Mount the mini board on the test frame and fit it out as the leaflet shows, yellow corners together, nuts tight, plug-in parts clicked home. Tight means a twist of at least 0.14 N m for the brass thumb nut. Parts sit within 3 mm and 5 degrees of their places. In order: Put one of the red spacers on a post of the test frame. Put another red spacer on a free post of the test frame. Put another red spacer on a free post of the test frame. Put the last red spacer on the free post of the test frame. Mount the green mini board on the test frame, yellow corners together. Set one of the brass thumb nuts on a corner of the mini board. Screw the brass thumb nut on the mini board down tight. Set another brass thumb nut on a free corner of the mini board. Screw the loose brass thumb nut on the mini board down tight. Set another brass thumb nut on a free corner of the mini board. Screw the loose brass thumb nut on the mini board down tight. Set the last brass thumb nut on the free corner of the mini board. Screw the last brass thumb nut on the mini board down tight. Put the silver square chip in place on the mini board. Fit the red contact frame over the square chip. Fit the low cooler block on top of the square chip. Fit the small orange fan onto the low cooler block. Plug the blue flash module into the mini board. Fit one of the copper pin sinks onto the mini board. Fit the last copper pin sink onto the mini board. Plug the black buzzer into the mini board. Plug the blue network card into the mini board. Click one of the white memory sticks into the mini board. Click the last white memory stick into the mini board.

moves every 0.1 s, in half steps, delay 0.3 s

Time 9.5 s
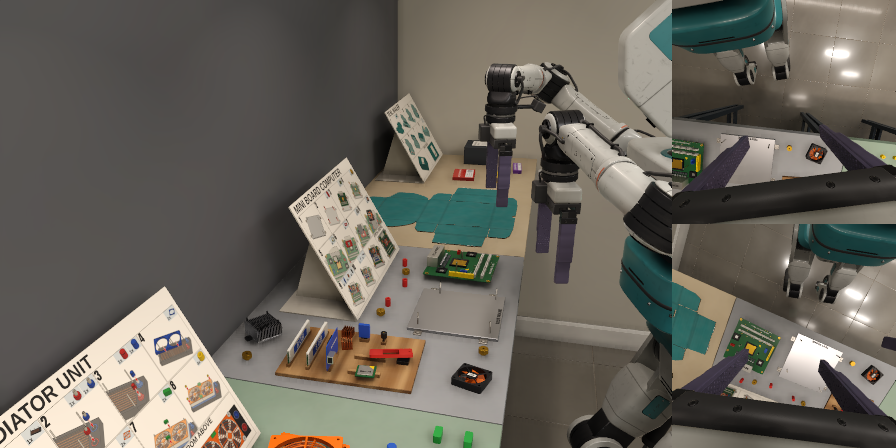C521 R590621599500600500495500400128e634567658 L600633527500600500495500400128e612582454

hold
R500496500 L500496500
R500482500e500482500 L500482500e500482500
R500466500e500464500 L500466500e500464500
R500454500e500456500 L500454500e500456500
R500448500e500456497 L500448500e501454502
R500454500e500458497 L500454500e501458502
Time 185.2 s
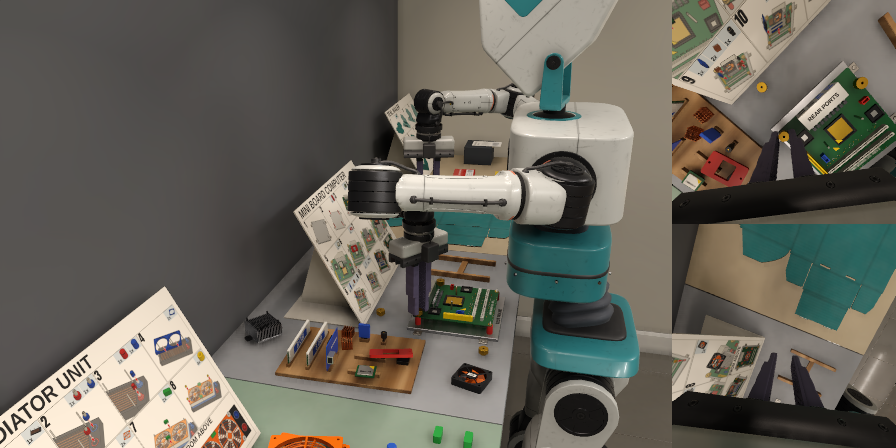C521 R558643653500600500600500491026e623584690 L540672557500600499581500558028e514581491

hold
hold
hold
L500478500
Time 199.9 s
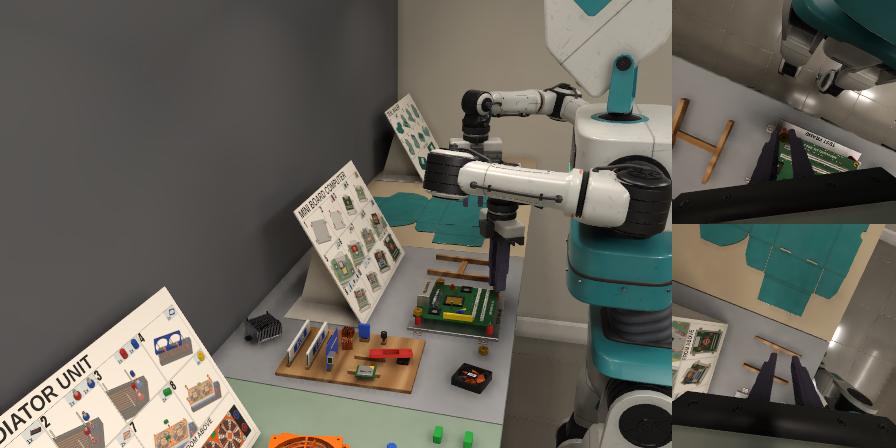C521 R586643645500600500600500491026e652584680 L589672582500600500524500403018e549584522

L500500500500616500500
L500500500500616500500
L500500500500616500500
L500500500500616500500e501494502
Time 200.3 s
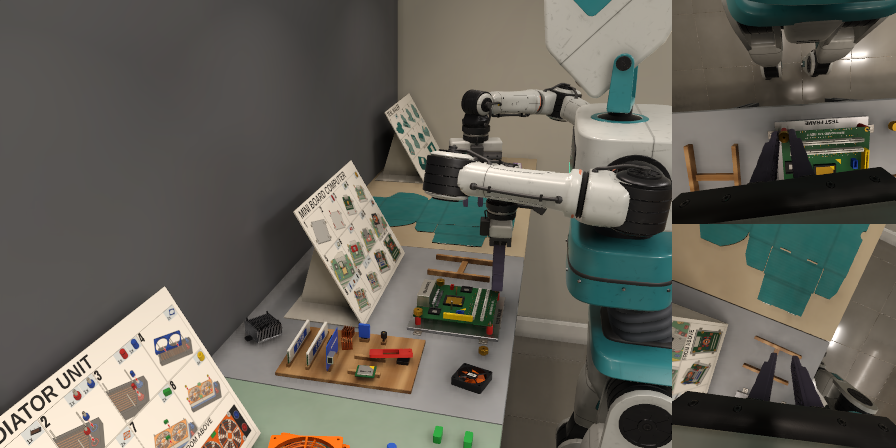C521 R586643645500600500600500491026e652584680 L589672582500600500456500410018e549584522

L500500500500616500500
L500500500500618500500
L500500500500618500500
L500500500500616500500e501496502
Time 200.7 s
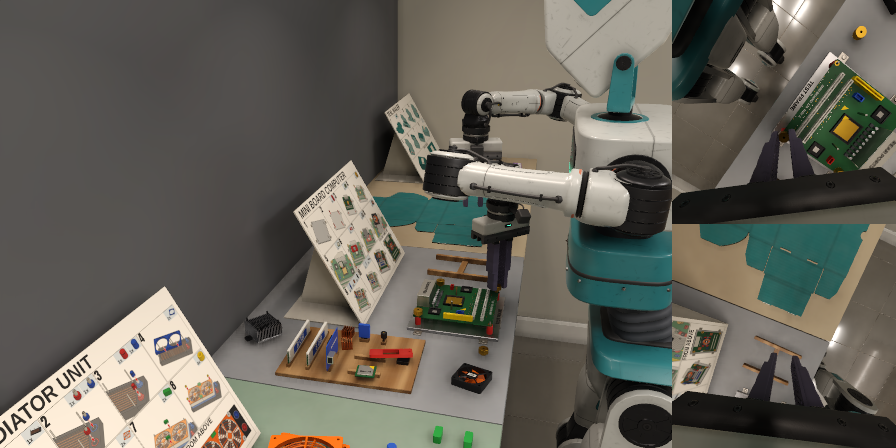C521 R586643645500600500600500491026e652584680 L589672582500600500403500478018e549584522

L500500500500616500500
L500500500500616500500
L500500500500616500500
L500500500498616501500e501494502
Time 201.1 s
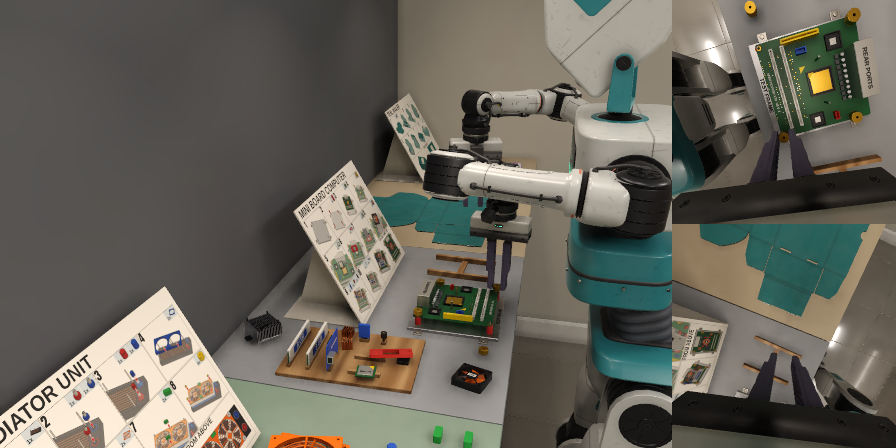C521 R586643645500600500600500491026e652584680 L589672582500600500422500562018e549584522

L500500500498616501500
L500500500499616498500
L500500500499616498500e499496498
L500500500500616500500
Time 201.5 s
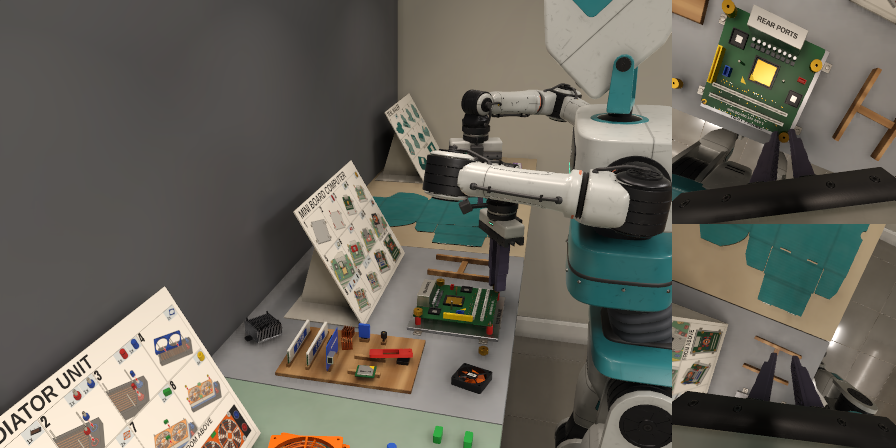C521 R586643644500600500600500491026e652585680 L589672582499600500499500600018e549584522

L500500500500618500500
L500500500500616500500
L500500500500616500500e500494500
L500500500499616498500
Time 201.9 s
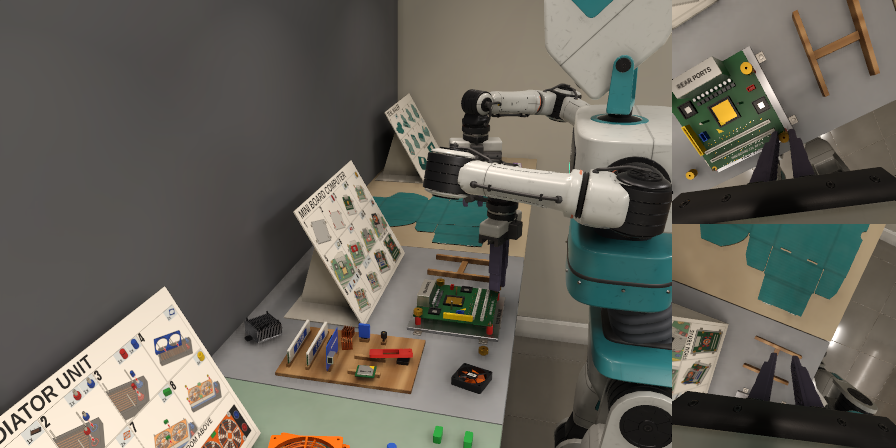C521 R586643645500600500600500491026e652585680 L589672582500600500577501564018e549584522

L500500500499608498510
L500498500500570500509
L500498500500528500500
hold
